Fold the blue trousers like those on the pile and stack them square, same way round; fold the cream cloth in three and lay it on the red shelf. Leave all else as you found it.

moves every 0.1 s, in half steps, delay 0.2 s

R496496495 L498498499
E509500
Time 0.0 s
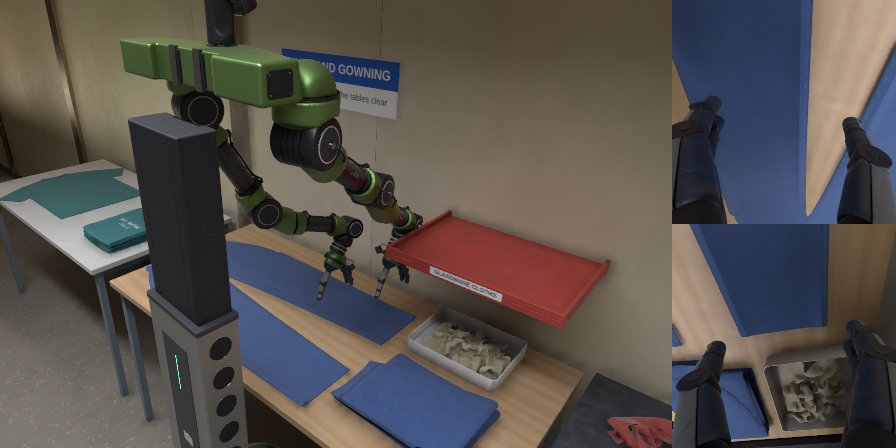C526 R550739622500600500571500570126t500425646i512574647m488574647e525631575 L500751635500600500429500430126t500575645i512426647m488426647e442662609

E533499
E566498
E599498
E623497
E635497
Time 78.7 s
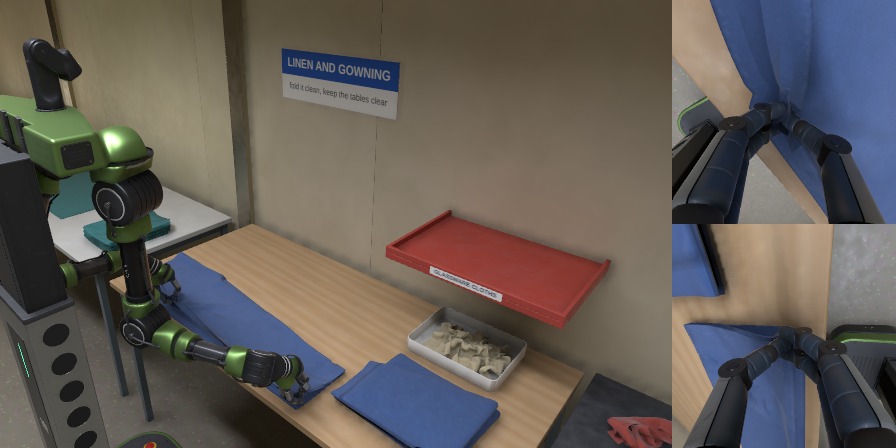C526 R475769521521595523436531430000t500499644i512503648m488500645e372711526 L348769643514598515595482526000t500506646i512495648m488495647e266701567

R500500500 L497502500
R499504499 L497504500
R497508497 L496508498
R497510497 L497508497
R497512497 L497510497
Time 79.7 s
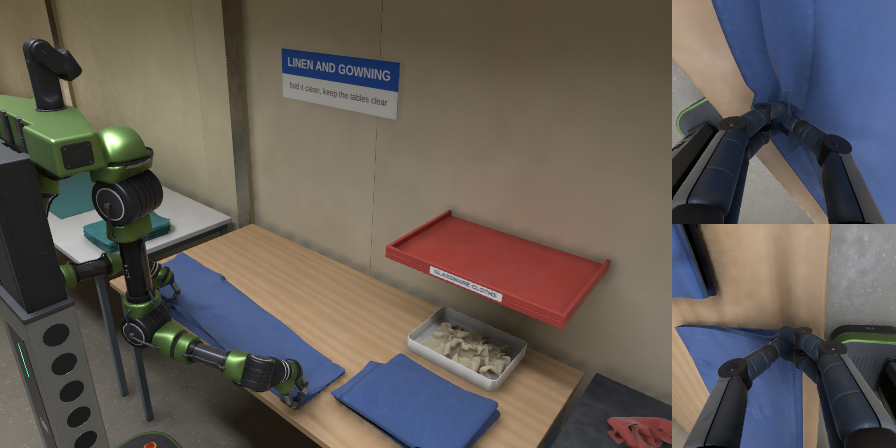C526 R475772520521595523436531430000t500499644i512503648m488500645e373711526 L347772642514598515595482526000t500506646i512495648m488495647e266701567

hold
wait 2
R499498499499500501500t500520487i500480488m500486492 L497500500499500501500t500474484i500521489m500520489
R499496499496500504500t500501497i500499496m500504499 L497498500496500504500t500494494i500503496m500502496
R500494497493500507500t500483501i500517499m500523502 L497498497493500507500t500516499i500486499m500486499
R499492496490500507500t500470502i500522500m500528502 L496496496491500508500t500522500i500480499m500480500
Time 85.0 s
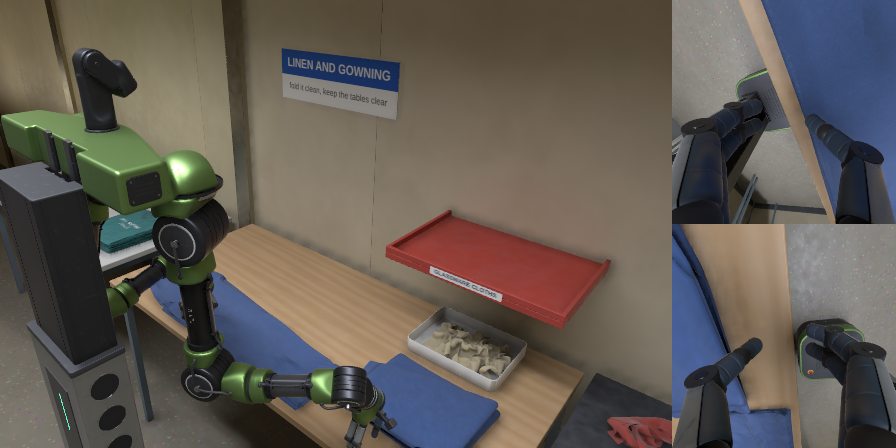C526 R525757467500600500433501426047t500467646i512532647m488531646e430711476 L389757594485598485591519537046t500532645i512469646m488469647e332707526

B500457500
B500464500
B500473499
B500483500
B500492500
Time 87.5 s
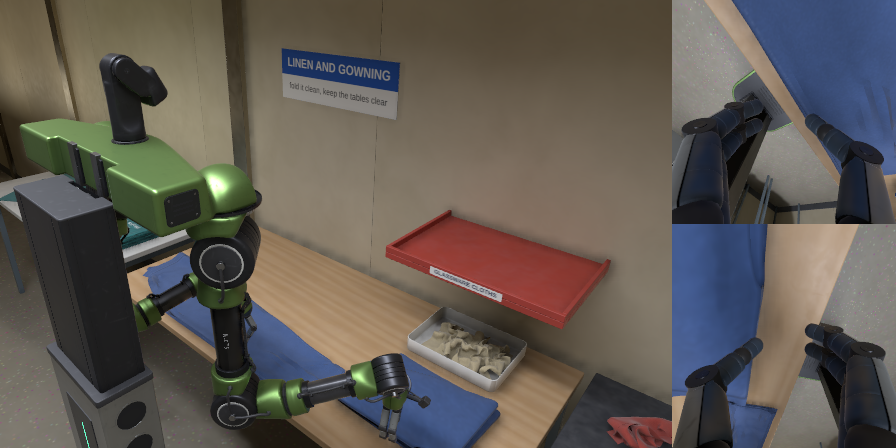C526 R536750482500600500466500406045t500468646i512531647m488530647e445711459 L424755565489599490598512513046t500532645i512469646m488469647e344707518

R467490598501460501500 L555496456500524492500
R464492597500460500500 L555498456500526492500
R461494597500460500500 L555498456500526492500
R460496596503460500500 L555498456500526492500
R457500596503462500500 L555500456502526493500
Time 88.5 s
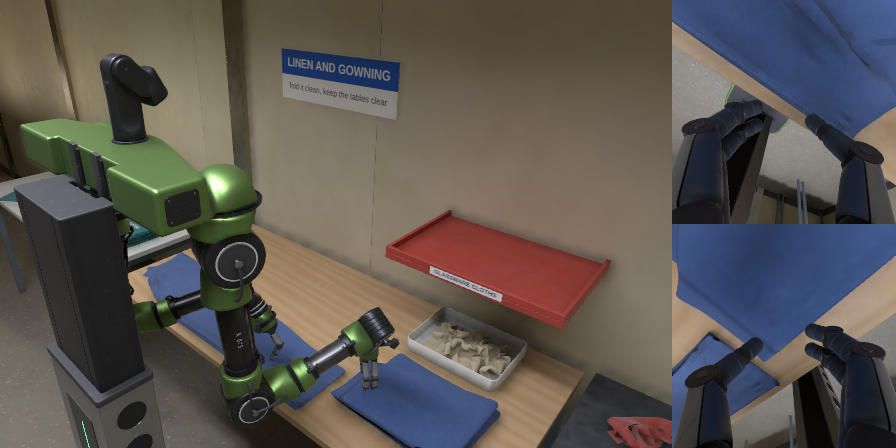C526 R520749522500600500521500402045t500468646i512531647m488530647e452711462 L448755548495600495597504476046t500532645i512469646m488469647e352710530

R449512590503470500500 L549508458500522497500
R448514588500470500500 L547508460502524496500
R448516588500468500500 L547510460502524496500
R446518587501468501500 L549510461502526496500
R446520587501466501500 L549512461502526496500
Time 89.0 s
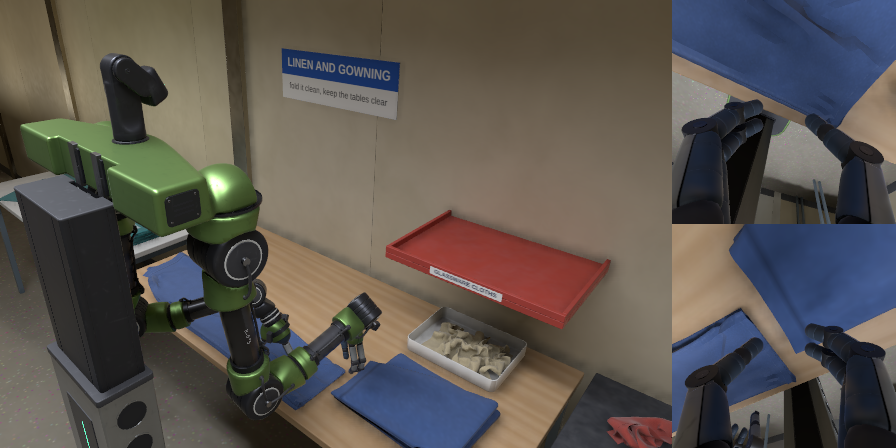C526 R510752541500600499542499409045t500468646i512531647m488530647e456711467 L458757539496600497591503460046t500532645i512469646m488469647e360711533

R446522584501464501500 L547514463500528494500
R452522576503462500500 L540516467500530494500
R459524562503460500500 L532518473502530496500
R471532542503464500500 L521524478502528496500
R482544525500470500500 L512532486500524497500
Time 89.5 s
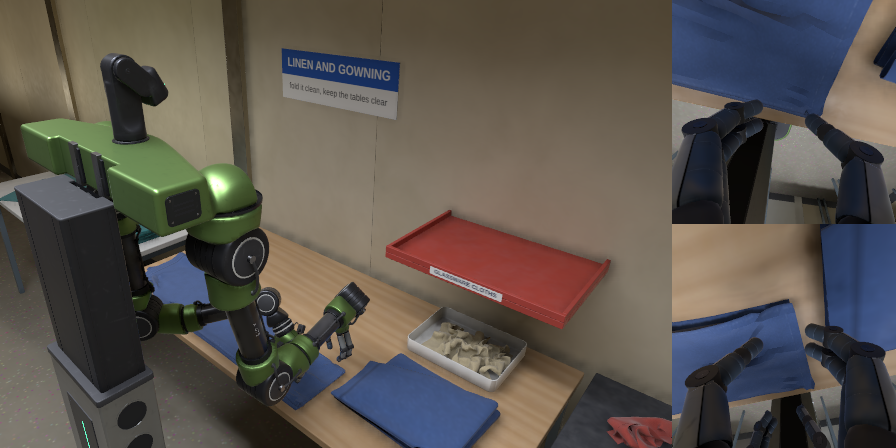C526 R500757558500600500565500424045t500468646i512531647m488530647e460709476 L468760532499600499581501442046t500532645i512469646m488469647e369711534

R491558511500480500500 L505544493
R496568504 L500554497
R497564500 L499552499
R499552499 L497544500
R499532499 L499526499501500499500
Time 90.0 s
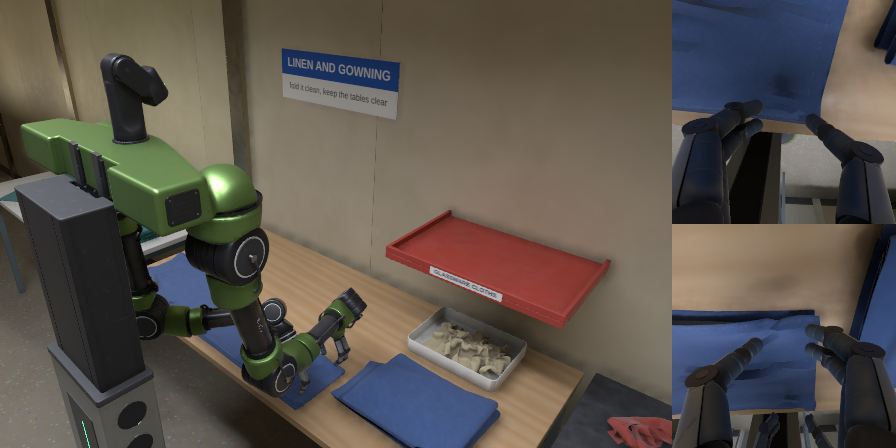C526 R498769562500600500575500434045t500468646i512531647m488530647e461708479 L470770531499600499575500434046t500532645i512469646m488469647e371711534

L497514500
R499504499
hold
hold
hold
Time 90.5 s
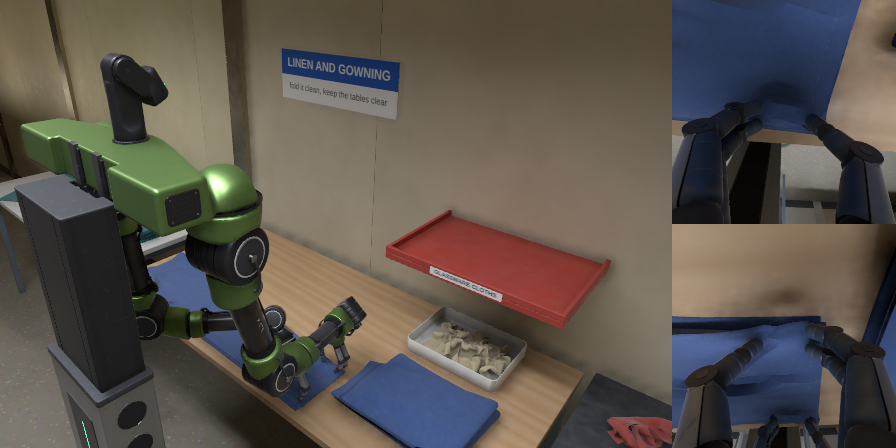C526 R498773561500600500575500434045t500468646i512531647m488530647e462708479 L470773531500600500575500434046t500532645i512469646m488469647e371711534

R499500499 L499500499
R499504499 L499502499
R499506499 L499504499
R499506499 L499504499
R499506499 L499506499
R499506499 L499506499
R497506500 L499506499
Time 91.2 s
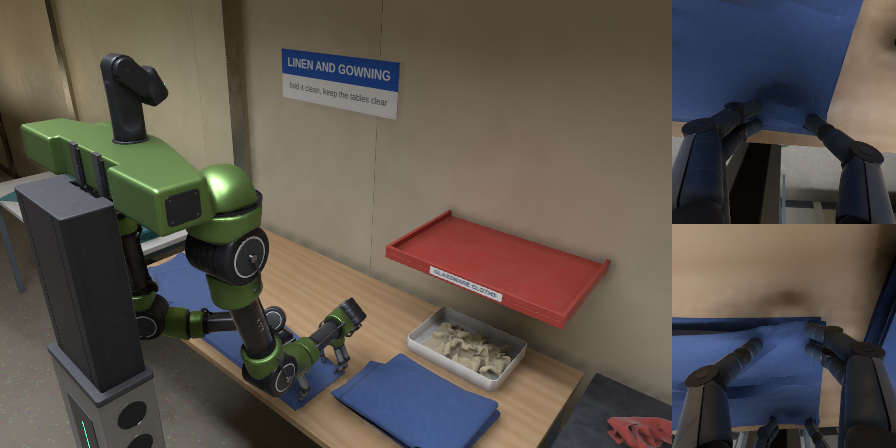C526 R498774561500600500575500434045t500468646i512531647m488530647e462708479 L470774531500600500575500434046t500532645i512469646m488469647e371711534

R497506500 L500504500
R497506500
R499506499 L500502500t500499500
L499504499
hold
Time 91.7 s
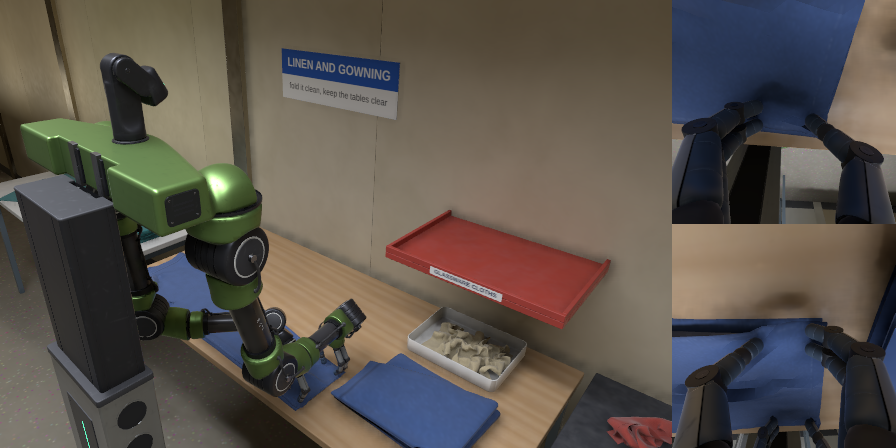C526 R498775561500600500575500434045t500469645i512531647m488531646e462708480 L470775531500600500575500434045t500532645i512469646m488469647e371711534

Li500500501
hold
Ri500499500m500500501 Li500501501
hold
Li500501500
hold
Lm500501500
hold
R497504500t500505500i500495500m500495500 L497502500t500495500i500506500m500505500
L496504501i500505500
R496504501t500505500i500495500m500495500 L494504503t500495500i500505500m500505500
R494504503t500505500i500495500m500495500 L494504503t500495500i500505500m500505500
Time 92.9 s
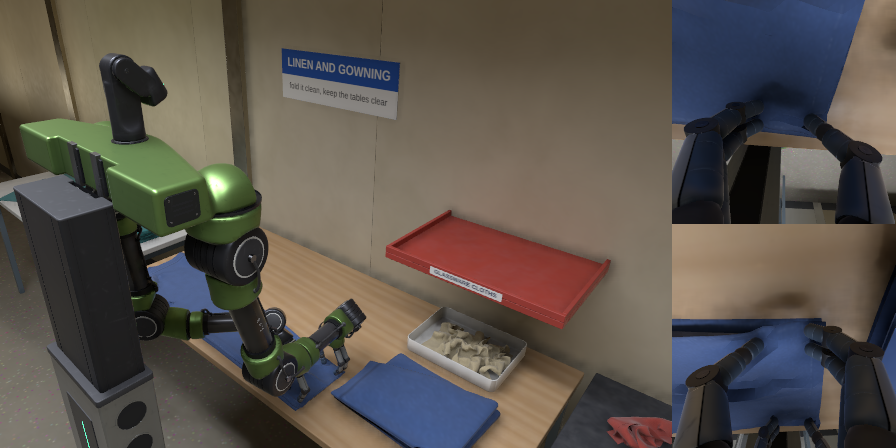C526 R498775562500600500575500434040t500471646i512528647m488528647e462708480 L470775531500600500575500434039t500528645i512472647m488472647e371711534

R494504503t500505500i500495500m500495500 L494504503t500495500i500505500m500505500
R494504503t500505500i500495500m500495500 L493504504t500495500i500505500m500505500
R494504503t500505500i500495500m500495500 L493504504t500495500i500505500m500506500
R494504503t500505500i500495500m500495500 L493504504t500495500i500505500m500506500
R494504503t500506500i500495500 L494504503t500495500i500505500m500506500
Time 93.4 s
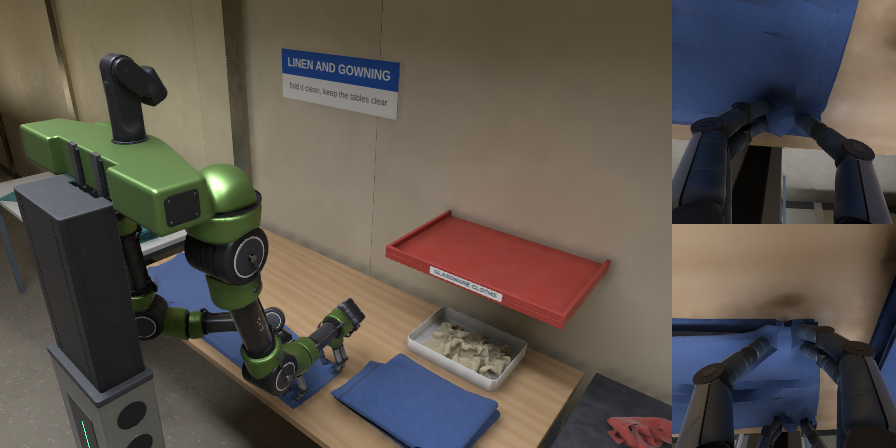C526 R497775562500600500575500434029t500477646i512521647m488524646e462708480 L469775531500600500575500434029t500522645i512477647m488477647e370711534

R494504503t500506500i500495500m500496500 L494504503t500495500i500505500m500506500
R494504503t500506500i500495500m500496501 L493504504t500495500i500505500m500506500
R494504503t500506500i500494500m500496501 L493506504t500495500i500506500m500507499
R494506503t500507499i500494499m500495500 L493506504t500494500i500506500m500507499
R494506503t500507500i500494500m500494500 L493506504t500494499i500506499m500507499
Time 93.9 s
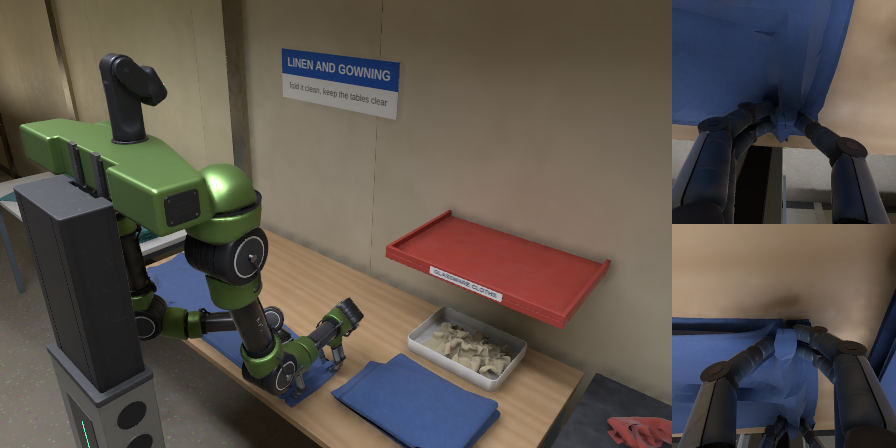C526 R496775563500600500575500434017t500483646i512515647m488519647e462708480 L468775532500600500575500434018t500517646i512482647m488482647e369711534

R494504503t500507500i500494500m500494500 L493506504t500499499i500506499m500507499
R494504503t500501500i500494500 L493506504i500506499m500502499
R494506503t500500499i500492499m500494500 Li500506500
Ri500491498m500493499 L494504503i500506500
R497504500i500491499m500493499 Lt500499500i500506500
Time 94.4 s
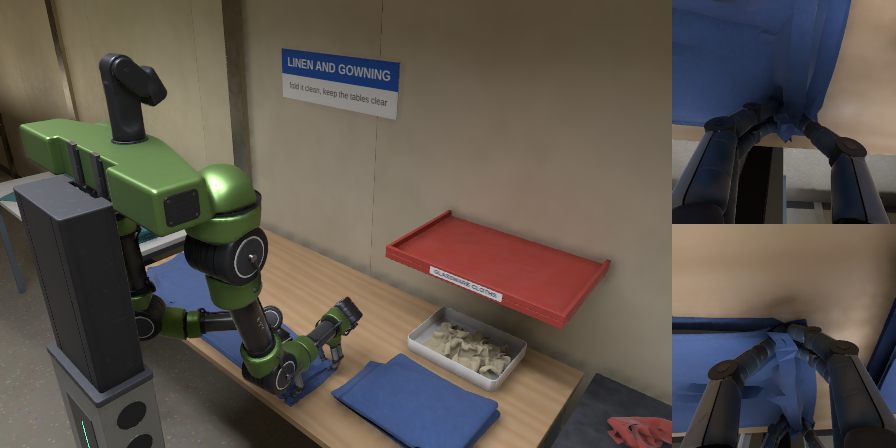C526 R495775564500600500575500434010t500486647i512511648m488515647e462708481 L467775533500600500575500434015t500518646i512487647m488485647e369711534

Ri500492499m500499499 Lt500489496i500508496m500509497
Rt500507497i500494497m500495498 L496506498t500478490i500516492m500517493
Rt500518492i500486493m500487495 Lt500471484i500522488m500523489
R496504498t500527486i500480488m500479491 Lt500477487i500519490m500518491
Rt500527485i500479488m500478490 Lt500479488i500519491
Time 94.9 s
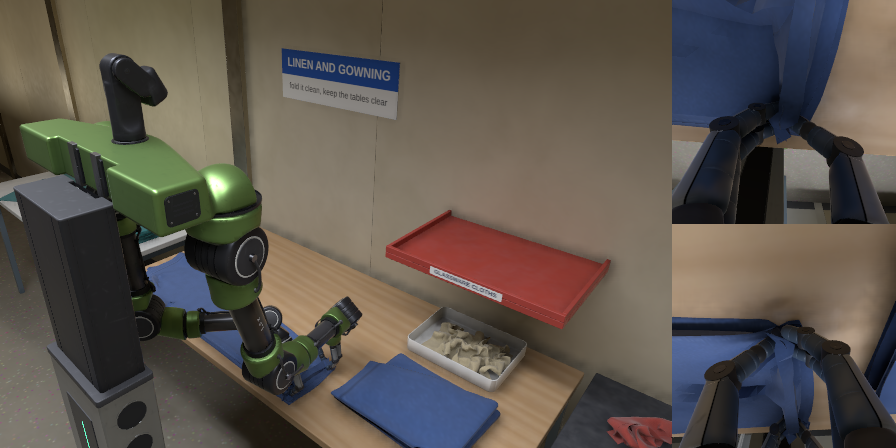C526 R495775564500600500575500434002t500488645i512504647m488511646e461708481 L467775533500600500575500434002t500510643i512492645m488490645e368711534

Lm500517492
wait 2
R496496501 L496496501
R493486504 L493486504499500499500
R487474509499500499500t500524486 L487474509
R484464515 L482464513497502497500
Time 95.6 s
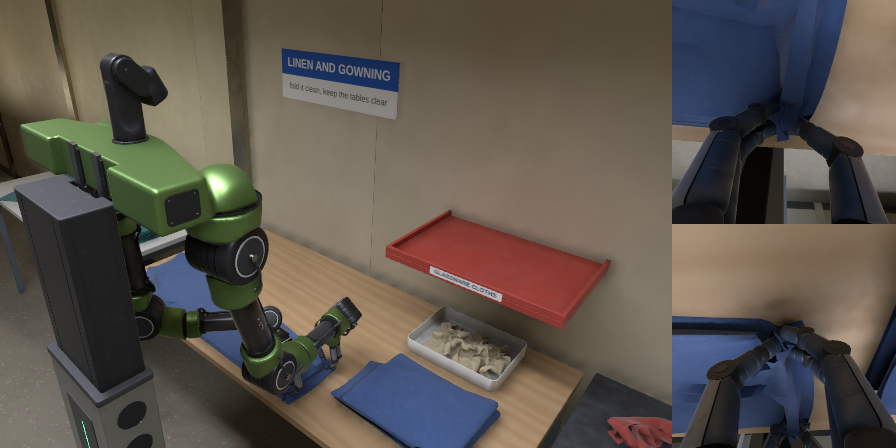C526 R495775564500600500575500434000t500491644i512504646m488509646e461708480 L467775533500600500575500434001t500510642i512492645m488491645e368711534

R476456519497500497500 L475456517
R472450523 L472452520496502498500
R471448524497502497500 L472448523497500497500
R470448527497502497500 L471448524497500497500
R469448528496500496500 L469450525496500496500
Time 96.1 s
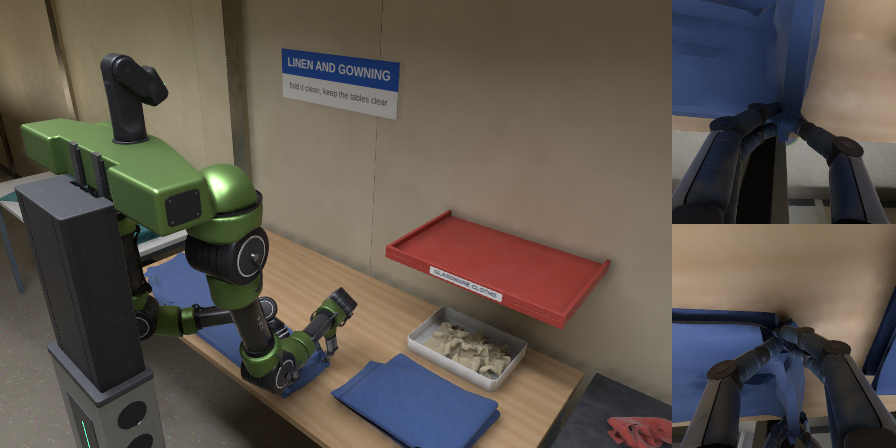C526 R491767568502600499575498434000t500491643i512504647m488509646e460708482 L463767537502600498574497433001t500510642i512492645m488491644e363711533

R468450527495500494500 L468450524496500496500
R466450528495500494500 L466452525496500496500
R466450528495500494500 L466452525496500496500
R466450528 L466452528496500496500
R466452528496500496500 L465454529496500496500
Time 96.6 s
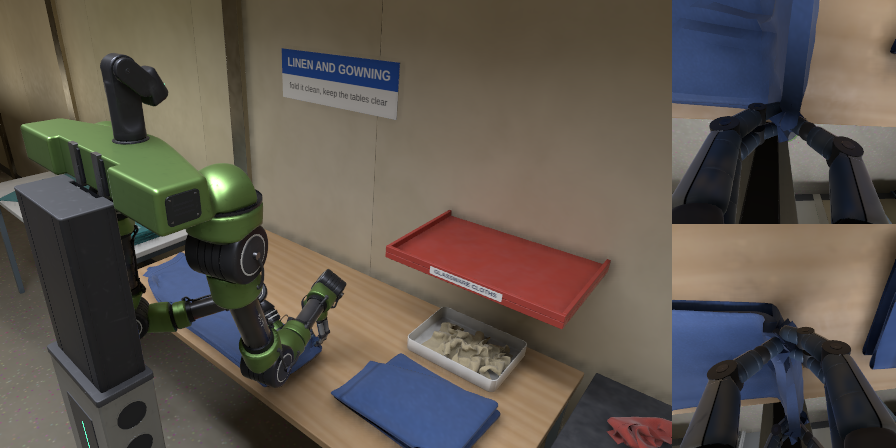C526 R484757573505600495574493433000t500491643i512504647m488509646e459707486 L457757542505600495574493433001t500510642i512492645m488491644e358711531

R465454529496500496500 L465454529496500496500
R465454529496500496500 L463454528496500496500
R468456527496500496500 L466458525
R471460524 L471462524496500498500
R476466522 L476468519
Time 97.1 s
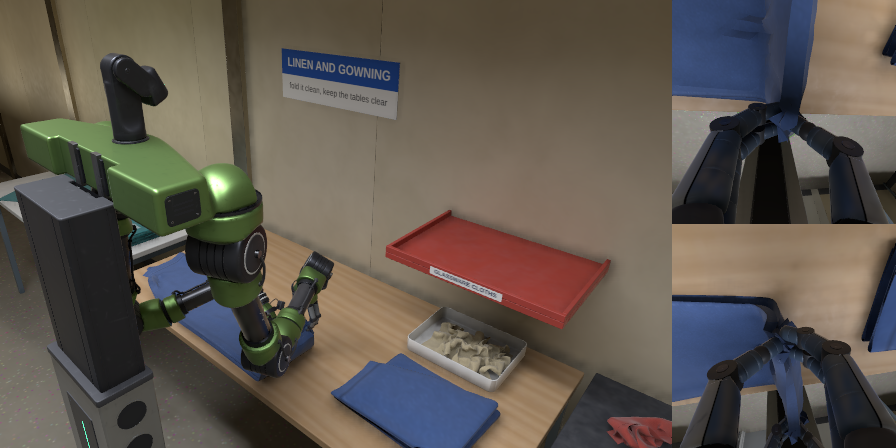C526 R477747580509599492574488434000t500491643i512504647m488509646e458705492 L450747549509599492574488434001t500510642i512492645m488491644e355710528

R481476515499500499500 L481476515499500499500
R488484508 L488484508
hold
hold
hold
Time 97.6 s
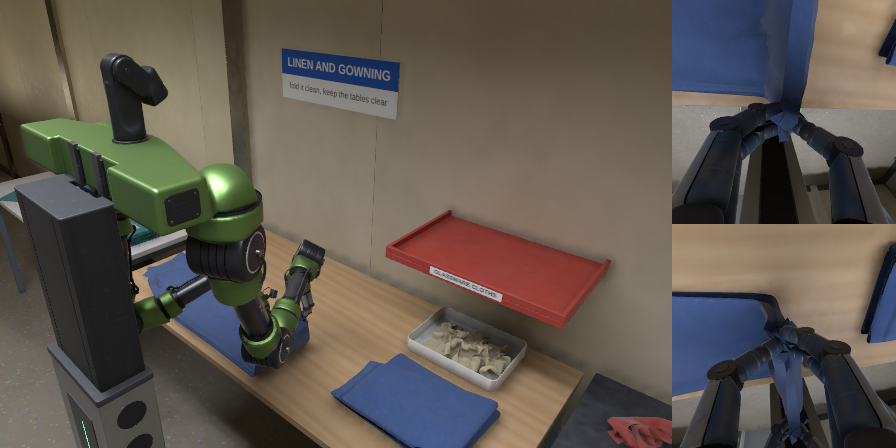C526 R473742583510599491574486434000t500491643i512504647m488509646e458703496 L445741552510599491574486434001t500510642i512492645m488491644e354710527

hold
hold
hold
R501500499 L500500497
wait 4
B500506500
B500517500
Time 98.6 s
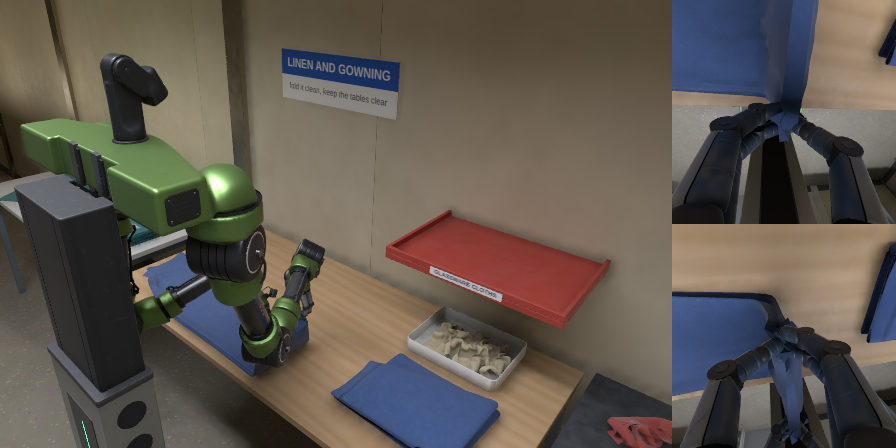C526 R473742584510599491574487434000t500491643i512504647m488509646e458703496 L446741552510599491574486434001t500510642i512492645m488491644e355710527

B500530500
B499541500
B499551500
L493498501499500499500 B499557500
B500561500
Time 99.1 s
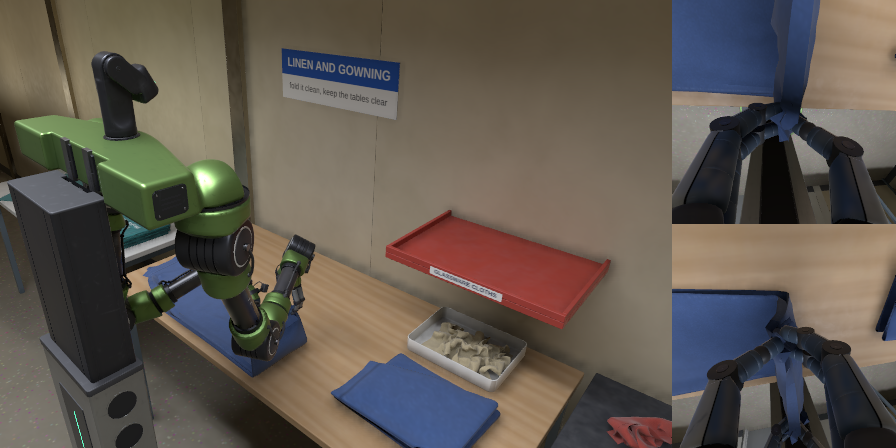C526 R461742595510599491574487434000t500491643i512504647m488509646e445703507 L433741564510599491574487434001t500510642i512492645m488491644e342710538

B499561500
B499559500
L500500497 B499555500
B500548500
R502498496 B500539500
